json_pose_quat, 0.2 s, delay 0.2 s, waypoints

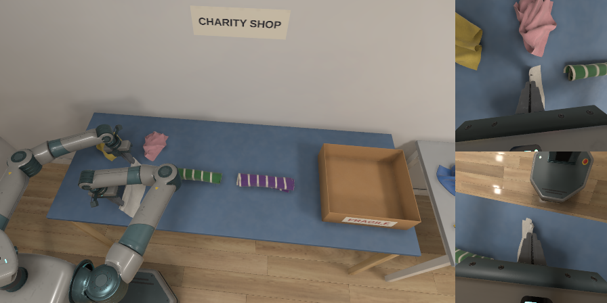R 465 -55 936, 1 -19 -98, -4 98 -19, 2. L 706 -43 935, 2 -18 -98, 5 -98 18, 2. Base. Camera -2 -655 2245, 53 7 -85, 10 -100 -2
{"right": {"position": [0.465, -0.055, 0.936], "rotation": [0.001, -0.021, 0.995, -0.096], "gripper": 0.002}, "left": {"position": [0.706, -0.043, 0.935], "rotation": [0.092, 0.995, 0.024, 0.006], "gripper": 0.002}, "base": [0.000, 0.000, 0.000]}

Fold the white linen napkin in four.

{"right": {"position": [0.463, -0.008, 0.895], "rotation": [0.001, -0.021, 0.990, -0.143]}, "left": {"position": [0.704, 0.004, 0.894], "rotation": [0.143, 0.989, 0.024, 0.004], "gripper": 0.003}}
